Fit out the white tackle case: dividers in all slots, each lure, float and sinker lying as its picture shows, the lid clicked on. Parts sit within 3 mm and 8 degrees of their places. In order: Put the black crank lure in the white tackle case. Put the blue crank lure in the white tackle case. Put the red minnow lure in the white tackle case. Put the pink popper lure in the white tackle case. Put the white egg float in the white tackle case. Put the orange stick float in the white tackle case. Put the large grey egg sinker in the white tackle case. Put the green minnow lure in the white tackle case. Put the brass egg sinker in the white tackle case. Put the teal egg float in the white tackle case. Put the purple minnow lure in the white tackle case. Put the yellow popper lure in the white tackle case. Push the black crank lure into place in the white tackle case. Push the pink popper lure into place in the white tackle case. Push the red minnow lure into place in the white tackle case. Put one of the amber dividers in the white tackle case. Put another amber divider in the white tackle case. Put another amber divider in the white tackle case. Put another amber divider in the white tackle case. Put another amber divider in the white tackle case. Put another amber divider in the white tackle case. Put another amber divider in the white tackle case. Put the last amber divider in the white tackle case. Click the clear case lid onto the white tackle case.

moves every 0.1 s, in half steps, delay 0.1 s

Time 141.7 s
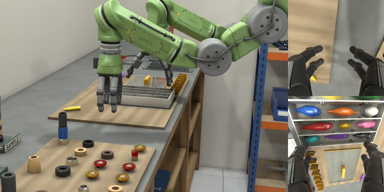C515 R507596666489599512403487519126t518426647i518574646m482574646r482426646e584559676 L477598585500600500490500401064t518540646i518460646m482461646r482539646e550561583

R504500499t500508500i500490501m500491501r500510501
R506500499500498500500t500512500i500487500m500488500r500513500
R508500500500496500500t500510500i500488500m500489500r500512500
R509500498498496498500t500507500i500489500m500489500r500511500
R511500498498494498500t500506500i500488500m500489500r500511500
R511500498500492498500t500505500i500488500m500489500r500512500
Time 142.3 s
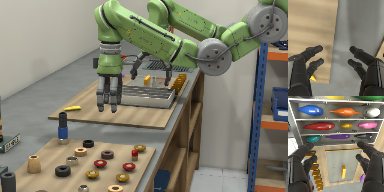C515 R509596665490599512402488516095t518442647i518554647m482554647r482446647e586559676 L477598585500600500490500401064t518540646i518460646m482461646r482539646e550561583

R511500498500492498500t500506500i500489500m500489500r500511500
R513500497499492496500t500508500i500488500m500489500r500512500
R515502497499492496500t500509500i500488500m500489500r500512500
R517502497499490496500t500509500i500488500m500488500r500512500
R517500496499490496500t500509500i500488500m500488500r500512500
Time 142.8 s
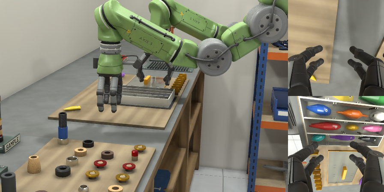C515 R512597664492599511401491509068t518453647i518537647m482539647r482463647e588559676 L477598585500600500490500401064t518540646i518460646m482461646r482539646e550561583

R517502496501490496500t500509500i500488500m500488500r500512500
R519502496501488496500t500510500i500487500m500487500r500513500
R519502496499488496500t500512500i500487500m500487500r500513500
R517502496499488496500t500513500i500487500m500487500r500513500
R515502495501490496500t500513500i500494500m500488500r500506500
